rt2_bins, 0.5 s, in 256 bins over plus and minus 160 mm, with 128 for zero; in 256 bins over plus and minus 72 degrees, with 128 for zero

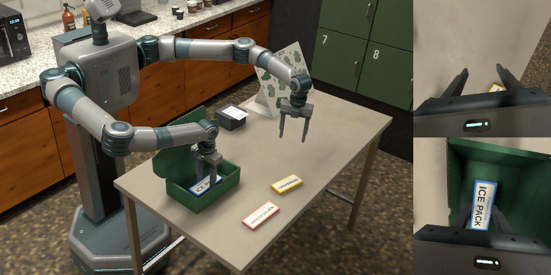R 614 39 33, 0 -1 -100, -100 0 0, 58. L 751 444 124, 0 0 -100, 93 38 0, 85. Base. Camera 1475 -913 1155, -55 61 -57, 74 67 1

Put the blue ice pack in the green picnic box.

0 128 128 121 128 128 128 144 128 128 128 128 128 128 85 128 128 128
